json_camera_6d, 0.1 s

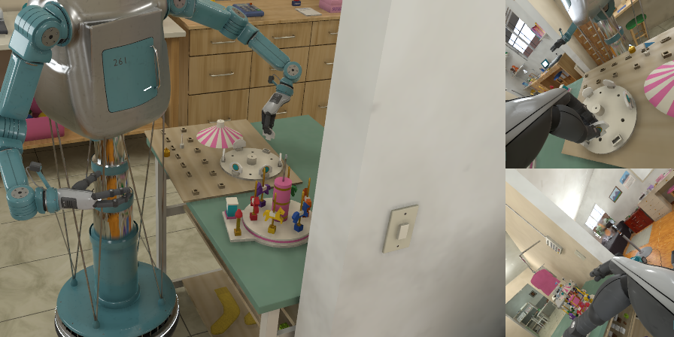R -366 38 1576, 66 -39 65, 75 39 -53, 96, tips 15 -12 123, 21 106 124, 4 106 125. L 57 -141 2205, -9 87 49, 53 -37 76, 1, tips 15 -39 125, 21 -54 127, 4 -56 125. Base. Camera 1084, 7 -87 -50
{"right": {"position": [-0.366, 0.038, 1.576], "rotation": [0.046, -0.836, -0.546, 0.752, 0.389, -0.532], "gripper": 0.096, "thumb": [0.015, -0.012, 0.123], "index": [0.021, 0.106, 0.124], "middle": [0.004, 0.106, 0.125]}, "left": {"position": [0.057, -0.141, 2.205], "rotation": [-0.843, -0.325, 0.429, 0.531, -0.373, 0.761], "gripper": 0.001, "thumb": [0.015, -0.039, 0.125], "index": [0.021, -0.054, 0.127], "middle": [0.004, -0.056, 0.125]}, "base": [0.000, 0.000, 0.000]}

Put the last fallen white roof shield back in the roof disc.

{"right": {"position": [-0.366, 0.038, 1.576], "rotation": [0.046, -0.837, -0.546, 0.752, 0.389, -0.532], "gripper": 0.096, "thumb": [0.015, -0.012, 0.123], "index": [0.022, 0.106, 0.124], "middle": [0.004, 0.106, 0.125]}, "left": {"position": [0.056, -0.141, 2.206], "rotation": [-0.843, -0.325, 0.429, 0.531, -0.373, 0.761], "gripper": 0.000, "thumb": [0.017, -0.057, 0.119], "index": [0.020, -0.042, 0.122], "middle": [0.004, -0.050, 0.123]}, "base": [0.000, 0.000, 0.000]}
